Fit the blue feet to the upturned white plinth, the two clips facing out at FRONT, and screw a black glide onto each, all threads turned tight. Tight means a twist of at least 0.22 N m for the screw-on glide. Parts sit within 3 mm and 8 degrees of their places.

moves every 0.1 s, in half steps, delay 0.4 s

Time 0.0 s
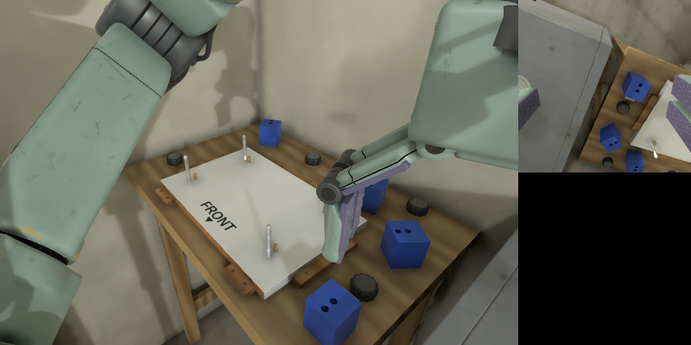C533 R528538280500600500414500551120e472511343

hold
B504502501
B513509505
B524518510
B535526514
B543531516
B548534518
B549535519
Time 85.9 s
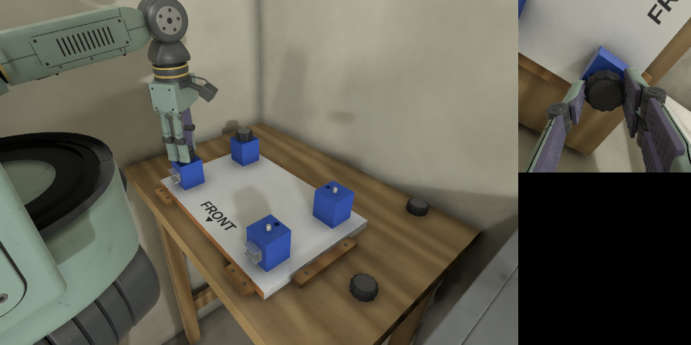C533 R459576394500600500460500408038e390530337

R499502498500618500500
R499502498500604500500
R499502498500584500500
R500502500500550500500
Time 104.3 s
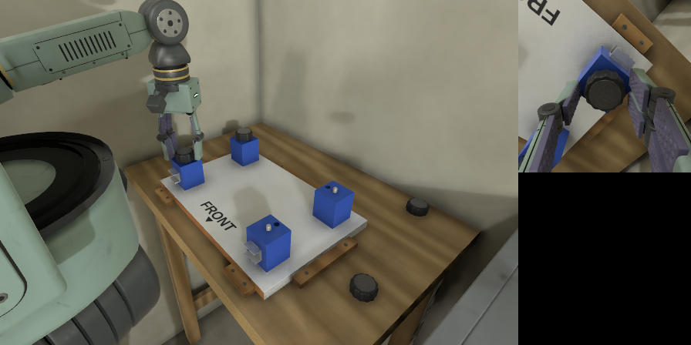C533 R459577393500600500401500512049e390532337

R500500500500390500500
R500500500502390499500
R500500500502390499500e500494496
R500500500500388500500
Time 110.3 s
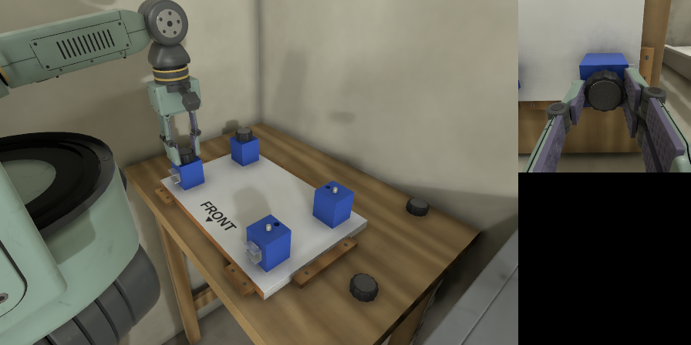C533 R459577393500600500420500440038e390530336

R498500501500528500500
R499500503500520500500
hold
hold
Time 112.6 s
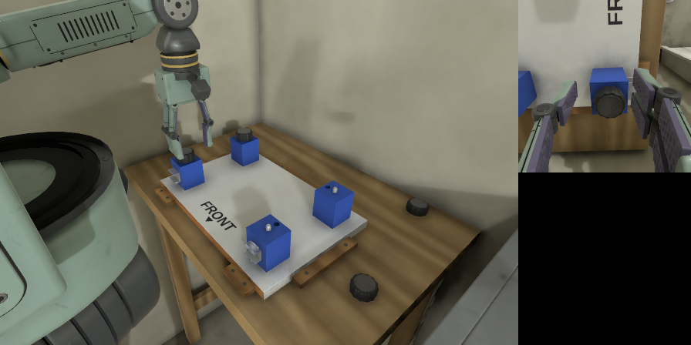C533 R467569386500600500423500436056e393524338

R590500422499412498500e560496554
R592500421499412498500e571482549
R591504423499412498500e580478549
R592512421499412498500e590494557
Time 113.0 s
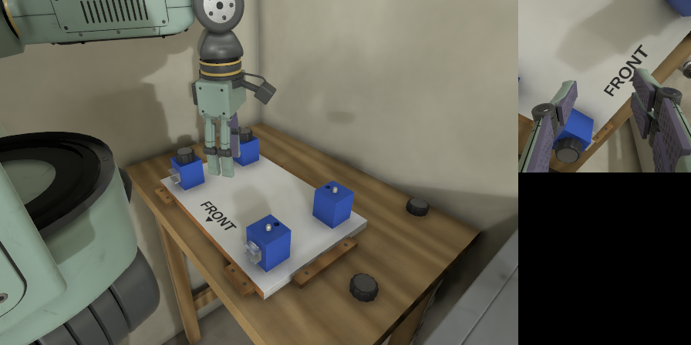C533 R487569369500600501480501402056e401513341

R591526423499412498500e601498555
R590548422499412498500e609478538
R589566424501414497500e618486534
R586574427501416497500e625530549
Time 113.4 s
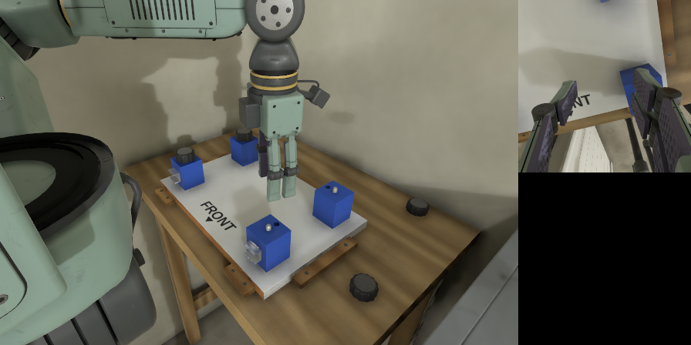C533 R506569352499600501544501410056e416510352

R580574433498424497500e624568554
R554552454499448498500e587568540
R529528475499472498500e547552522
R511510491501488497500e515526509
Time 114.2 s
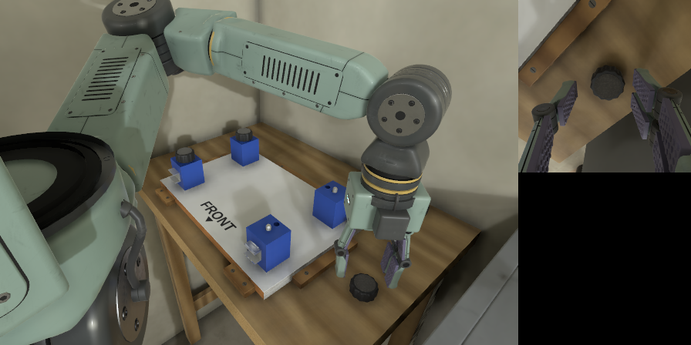C533 R538589325499600500600501492056e460518370

R499530498498500501500
R499532498
R501524497499500498475
hold
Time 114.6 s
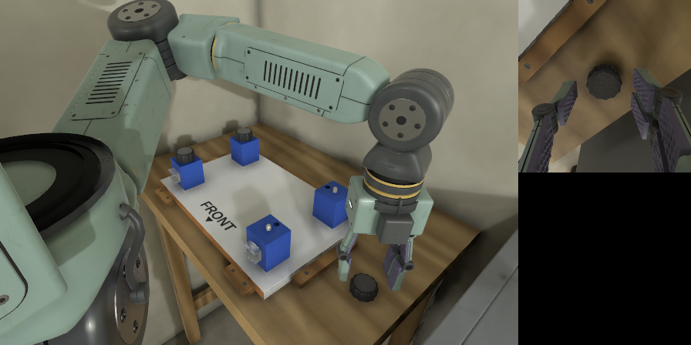C533 R538590325500600501600500494056e460519370

R500504500
hold
hold
hold
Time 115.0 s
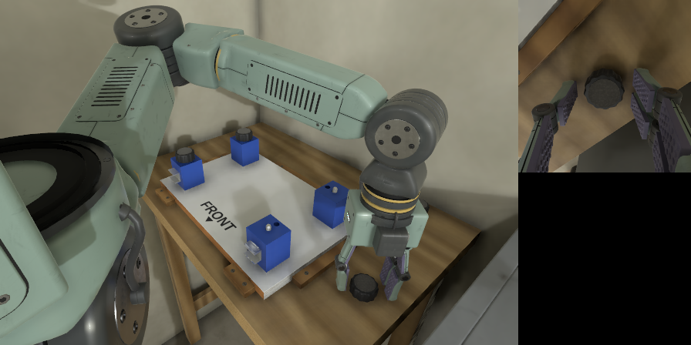C533 R538596325500600500600500494056e461522371

hold
hold
R500500500500500500490
hold
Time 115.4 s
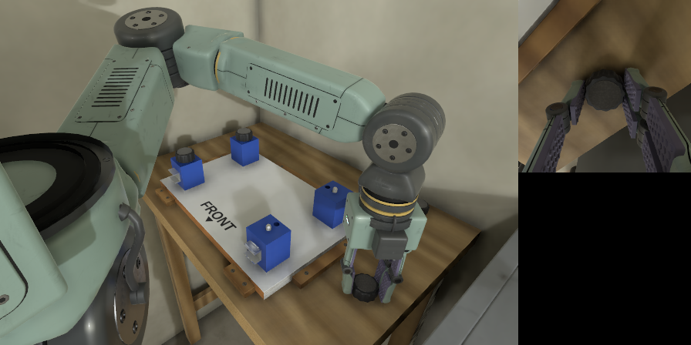C533 R538596325500600500600500494039e461522371

hold
hold
hold
R500492500
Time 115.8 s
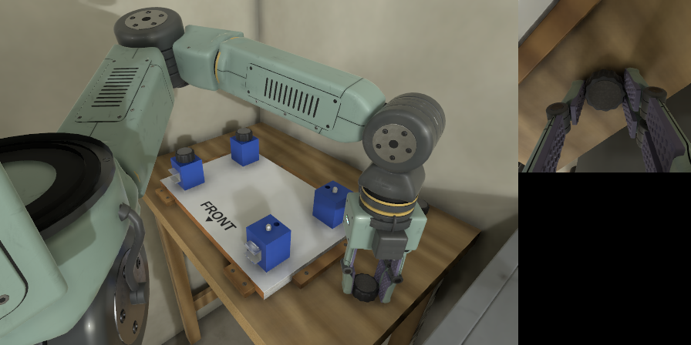C533 R538596325500600500600500494038e461522371

R498482501
R498460508500494500500
R497438518500484500500e480482494
R492424548499460503500e467502500
R489424580499436503500e452496495
R486434606500416500500e440476484
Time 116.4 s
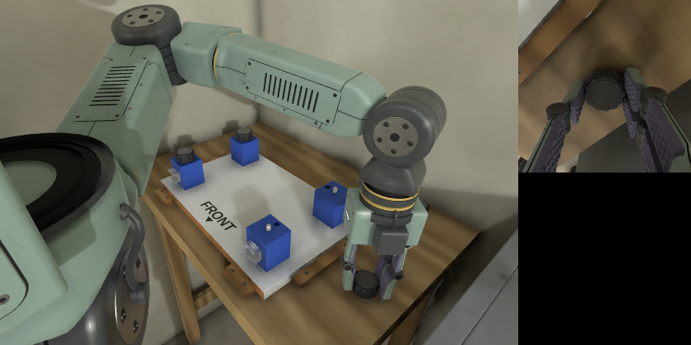C533 R538594325501600500600499495038e461521371

R485450611500408500500e444466479
R483470612501408502500e455472481
R485490597501420502500
R491498567503444501500
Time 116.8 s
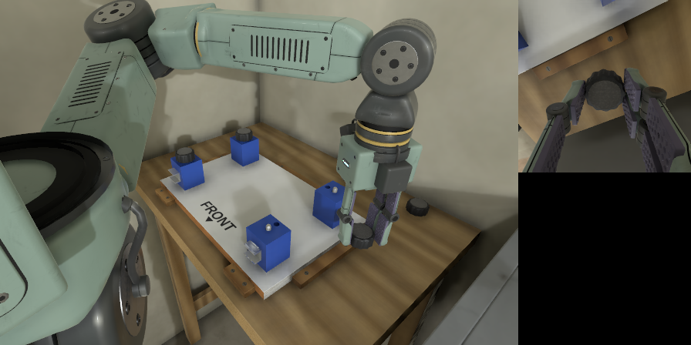C533 R536578337500600499596500529038e453519370

R495500536503470501500
R498504515502488499500
R500506504
R500504500500500500500
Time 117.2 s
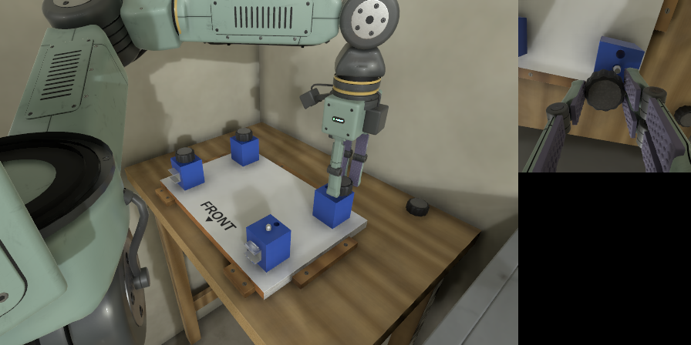C533 R533572360500600499559501580038e443514366

hold
hold
R502504499
R502506499
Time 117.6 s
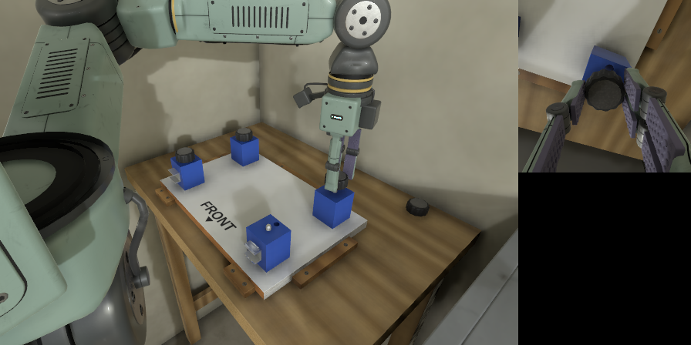C533 R532573363500600500552500585038e442513365

R499510498
R499510498
R500508500
R500506500500506500500
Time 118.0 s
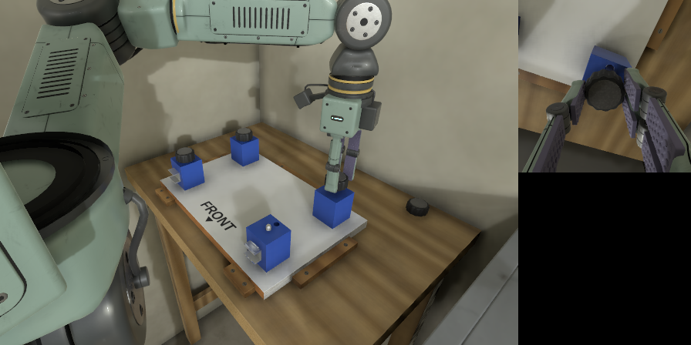C533 R533574362500600500552500585038e442513365

R500504500500536500500
R500502500500570500500
R500502500500596500500
R500502500500612500500e503546517
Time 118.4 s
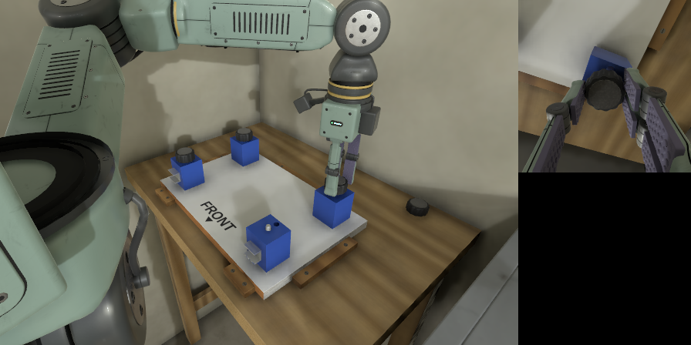C533 R533576362500600500553500585038e442514366

R500502500500618500500
R500502500500620500500
R501502502500618500500
R501502502500620500500
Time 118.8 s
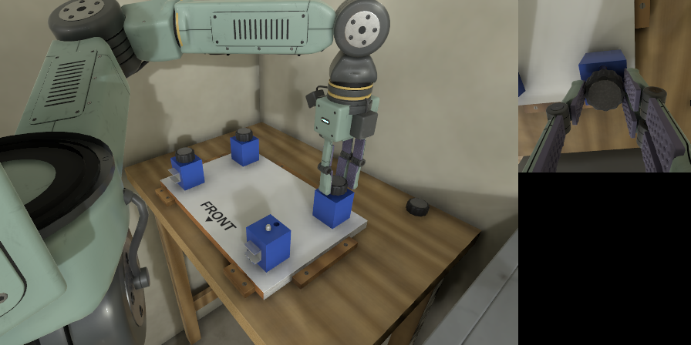C533 R533576362500600500590500544038e442518368

R501502502500620500500e502510503
R501502502500622500500
R501502502500620500500e501504502
R501502502500618500500e499494498
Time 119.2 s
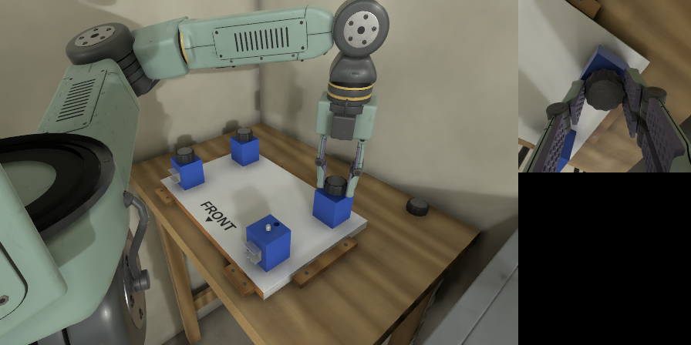C533 R533576362500600500591500459038e443527371

R501502502500620500500
R501502502500622500500e502498499
R503502501500622500500e500498500
R503502501500618500500e501504502
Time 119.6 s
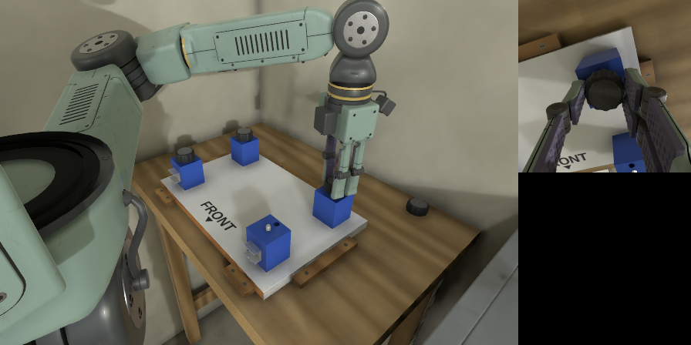C533 R533576362500600500525500403038e444530371

R503502501500618500500e500498500
R503502501500620500500
R502502499500620500500e502496499
R502502499500622500500e499494498
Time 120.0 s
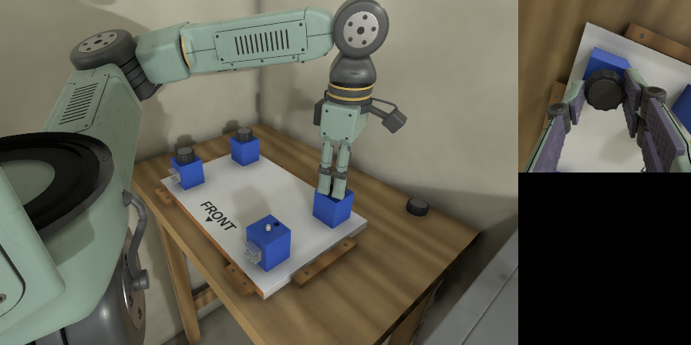C533 R533576362500600500440500420038e444529371

R502502499500622500500e501506502
R502502499500620500500e502496499
R502502499500618500500
R500502500500618500500
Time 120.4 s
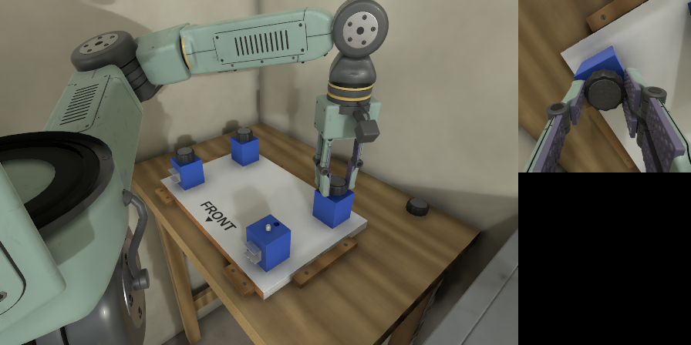C533 R533576362500600500400500496038e444530371

R500502500500604500500
R502502499500582500500
R502502499500550500500
hold
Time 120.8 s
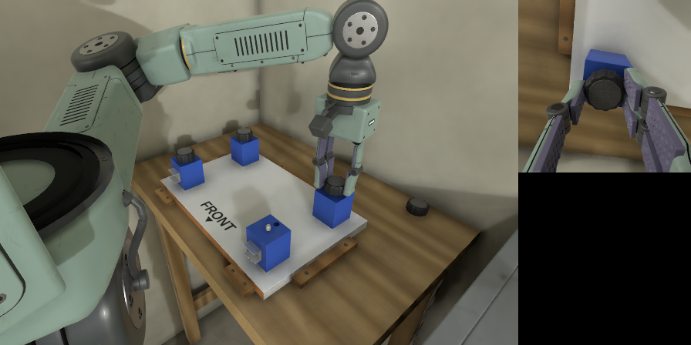C533 R533576362500600500434500575038e444530372

hold
R500502500500500500500
hold
R500502500500494500511
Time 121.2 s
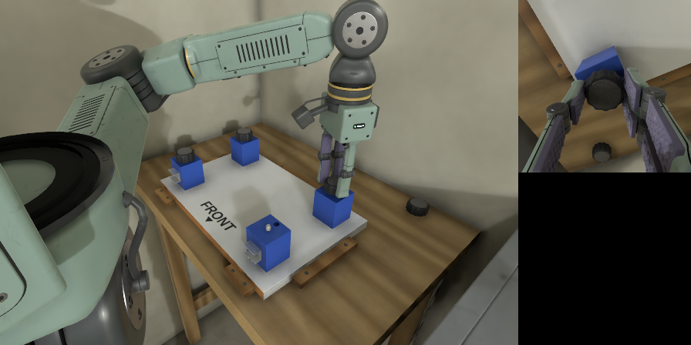C533 R533576362500600500478500598038e445535373

R500502500500464500500
R500500500500430500500e493452488
R500498500500404500500e485426481
R500498500500386500500
R500500500500382500500e496472490
R500500500500380500500
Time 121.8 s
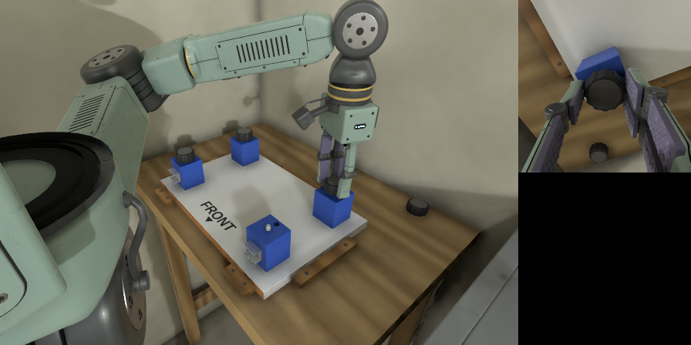C533 R533576362500600500468500595043e445535373

R500500500500380500500
R500498500500380500500e496472490
R500500500500380500500e496492498
R501500502500382500500e498502501
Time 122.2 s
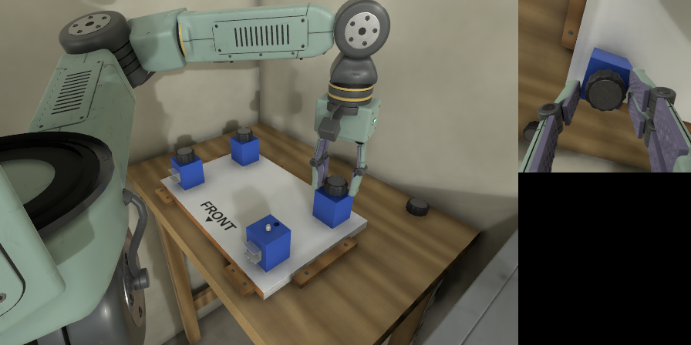C533 R533576362500600500410500545049e443523369

R500500500500380500500e498504501
R500500500502378499500e498504501
R500500500500380500500e498502501
R500500500500382500500e500500500
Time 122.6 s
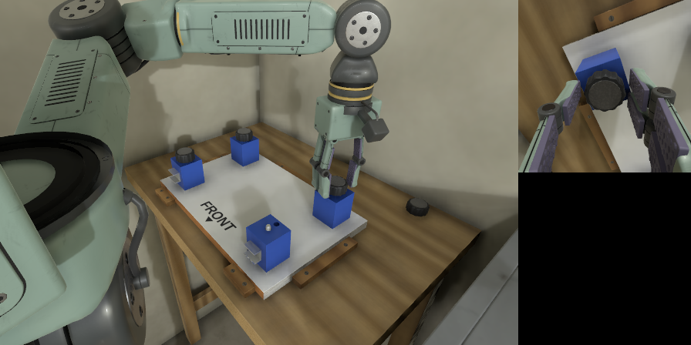C533 R533576362500600500405500469049e443518368

R500500500500382500500e500502500
R500500500500380500500e500502500
R500500500500380500500e500490496
R500500500500380500500e500498500
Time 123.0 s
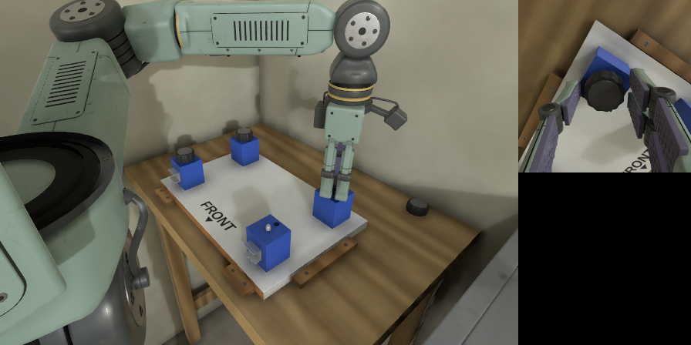C533 R533576362500600500476500403049e443519368

R500500500500380500500e500498500
R500500500500378500500e501504502
R498500501500382500500e499498498
R500500500500380500500e501506502
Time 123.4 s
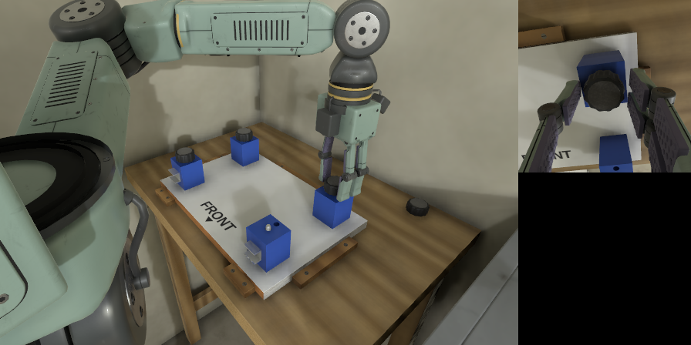C533 R533576362500600500560500420049e442518367

R500500500500380500500e502498499
R500500500500382500500e502508503
R500500500500398500500
R500502500500418500483
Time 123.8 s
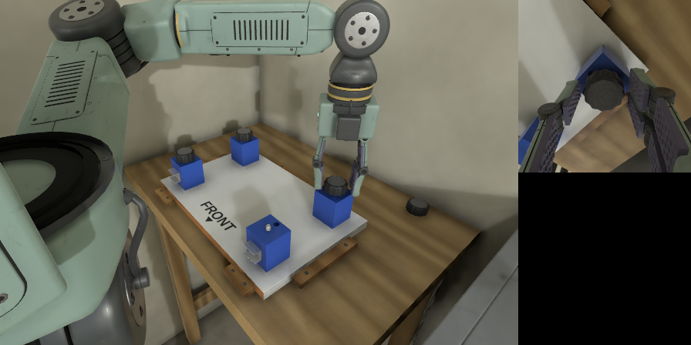C533 R533576362500600500600500496049e442518367

R500500500500468500500
R500498500500522500500e502514506
R500500500500572500500
R500500500500604500500
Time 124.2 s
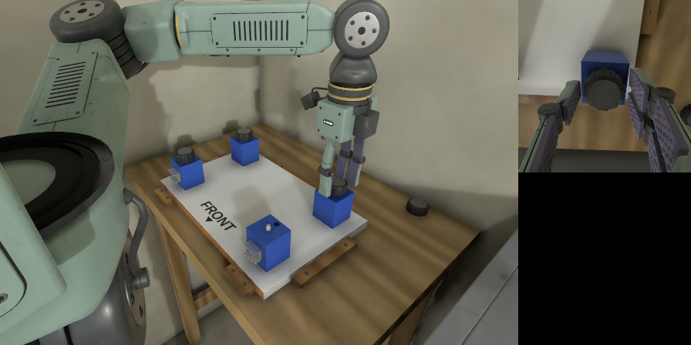C533 R533576362500600500570500571049e442518368

R500500500500616500500
R501500502500616500500
R501500502500616500490e506544513
R501500502500618500500
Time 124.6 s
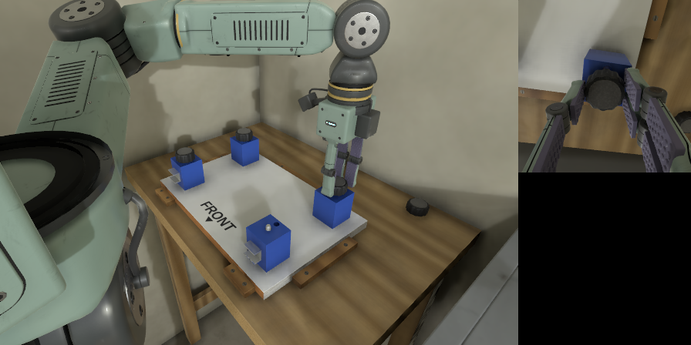C533 R533576362500600500569500572039e442519368

R502500499500616500500e501506502
R502500499500616500500
R500500500500620500500e500500500
R500500500500618500500e499496498
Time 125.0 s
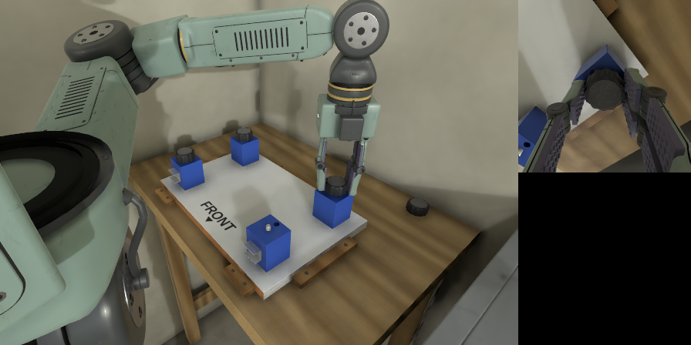C533 R533576362500600500599500485038e444528371

R500500500500616500500
R502500499498618501500e500496500
R502500499500620500500e502494499
R500500500500620500500e500500500
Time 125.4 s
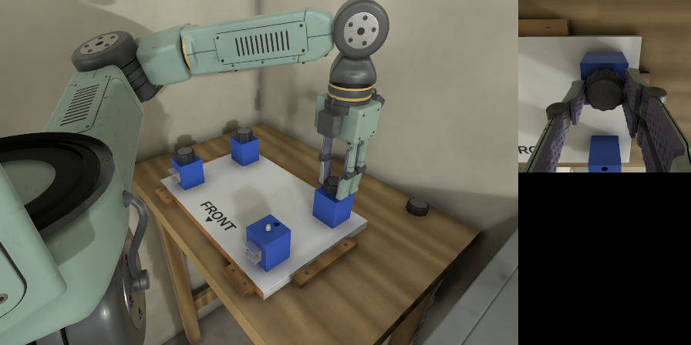C533 R533576362500600500552500414038e444530371

R500500500498616501500e497498499
R500500500500618500500
R500500500500618500500e500500500
R500502500498618501500e502494499
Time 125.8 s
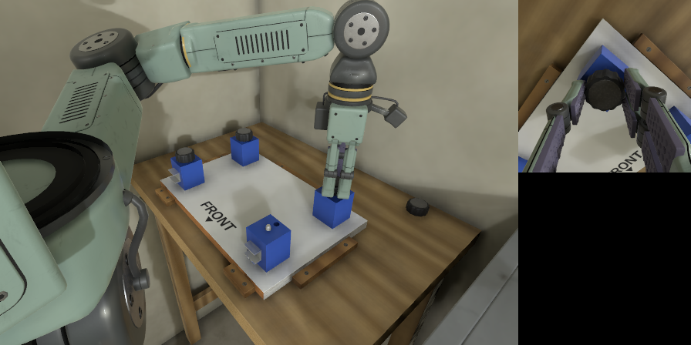C533 R533576362500600500468500405038e444529371

R500502500500618500500e501506502
R500502500500618500500e499496498
R500502500498618501500
R500502500500616500500e502498499
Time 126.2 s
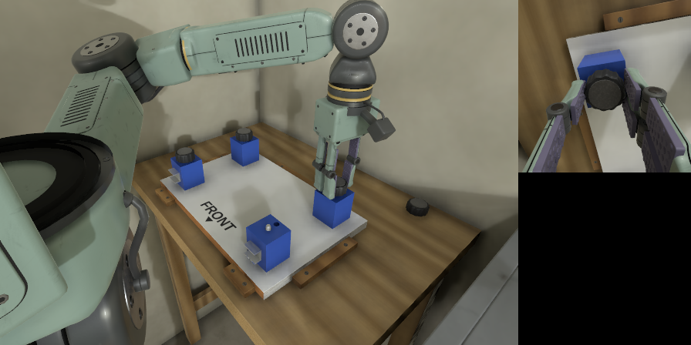C533 R533576362500600500407500463038e444530371

R500502500500616500500e502494499
R500502500500612500500
R500500500500582500500
R500500500500542500511
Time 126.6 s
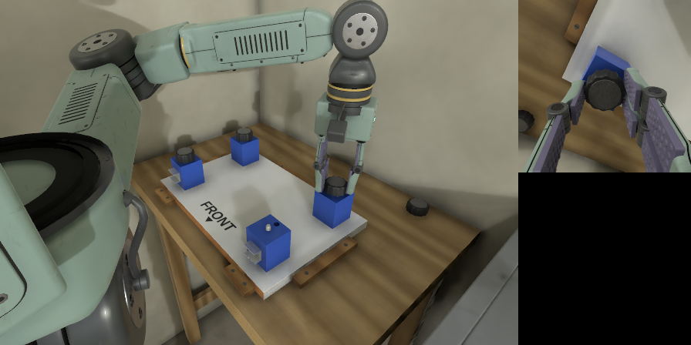C533 R533576362500600500413500549038e444530371

R500500500500486500500
R500500500500438500500
R500500500500404500500
R500500500500388500500e493460488
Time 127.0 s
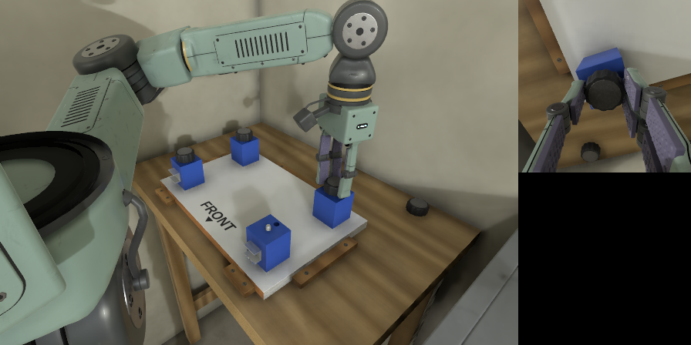C533 R533576362500600500470500595038e444532372

R500500500500380500500
R500500500500378500500
R500500500500380500500
R501500502500380500500e497478492
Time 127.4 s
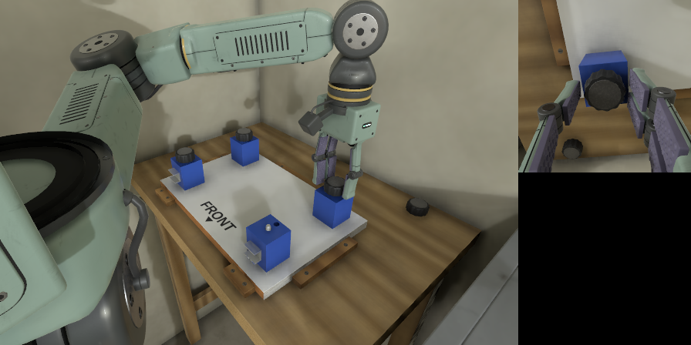C533 R533576362500600500439500579049e444529371

R500500500500380500500e500490496
R500500500500380500500e500500500
R500500500500382500500e498502501
R500500500500378500500e499506503
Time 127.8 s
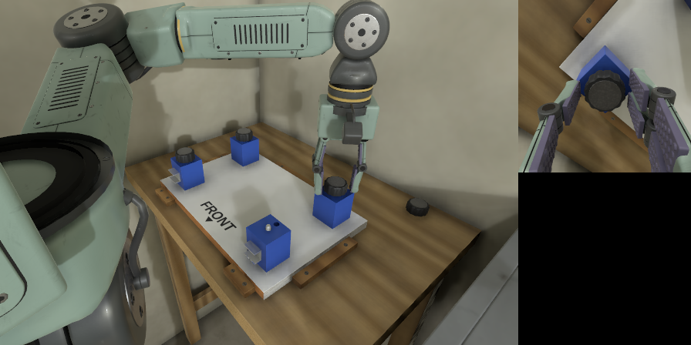C533 R533576362500600500400500502049e443520368

R500500500500380500500e500500500
R500500500500382500500e498492497
R500500500500378500500e499498498
R500500500500382500500e500500500
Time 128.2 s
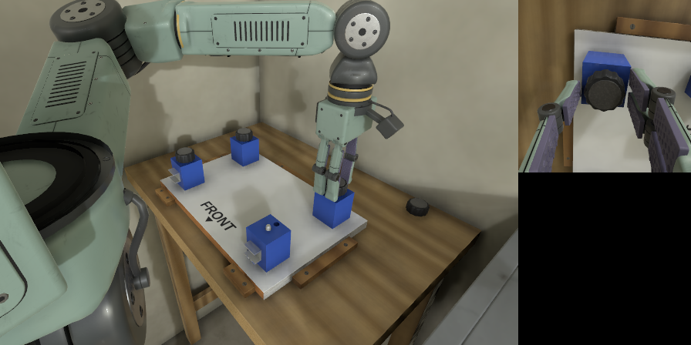C533 R533576362500600500436500423049e443519368

R500500500500380500500e501504502
R500500500501378502500e500498500
R500500500500382500500e501504502
R500500500500382500500e500500500
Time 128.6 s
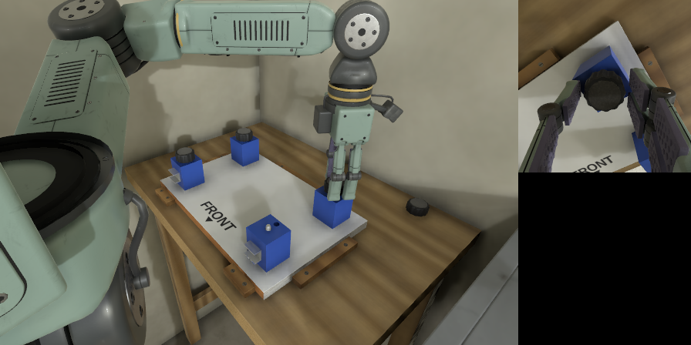C533 R533576362500600500519500402049e442518368

R500500500500382500500e501504502
R500500500500378500500e500490496
R500500500500380500500e500500500
R500500500500384500500e501494497
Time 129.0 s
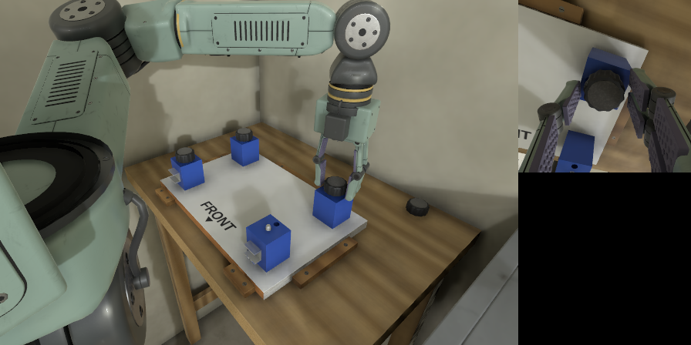C533 R533576362500600500583500444049e443519368

R500500500500396500500
R500500500500418500500
R500498500500452500500
R500500500
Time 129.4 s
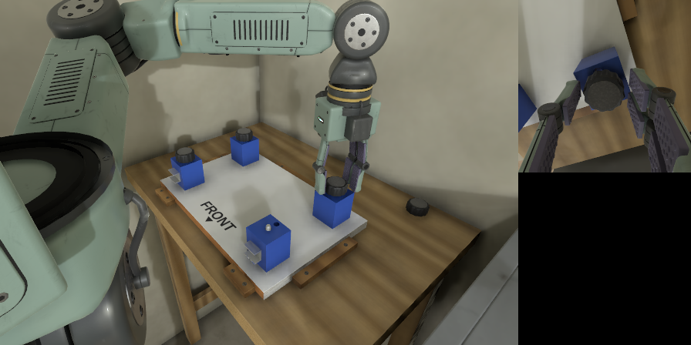C533 R533576362500600500592500539049e442518368

R500500500
hold
R500500500500504500483
R500500500500518500500e502514506
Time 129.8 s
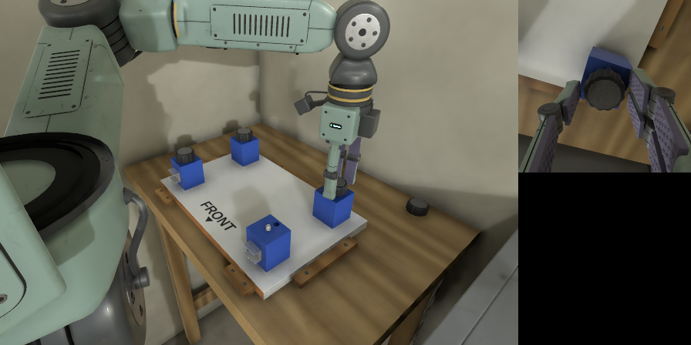C533 R533576362500600500553500585049e442513366

R500500500500540500500
R500500500500574500500
R500500500500602500500
R501500502500616500500
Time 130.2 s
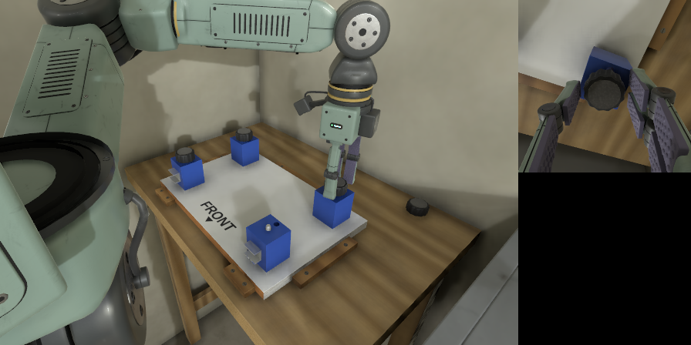C533 R533576362500600500553500585049e442513366

R501500502500618500500
R501500502500618500490e505546516
R501500502500618500500
R501500502500618500500
